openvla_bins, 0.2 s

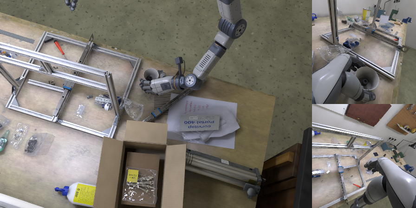R -225 -345 1064, -3 36 93, -88 43 -19, 96, tips 15 -12 123, 21 106 124, 4 106 125, -13 107 122, -28 104 102. L -22 -120 1420, -39 -36 85, 86 -47 20, 75, tips 15 -3 125, 21 -92 126, 4 -93 125, -12 -94 122, -28 -95 107. Camera 1321, 3 -36 -93

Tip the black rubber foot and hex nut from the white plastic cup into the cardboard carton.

128 128 128 128 128 128 255 128 128 128 128 128 128 128 128 128 128 128 128 128 128 128 127 127 129 128 128 128 206 128 135 127 128 124 127 128 127 128 128 128 128 128 128 128
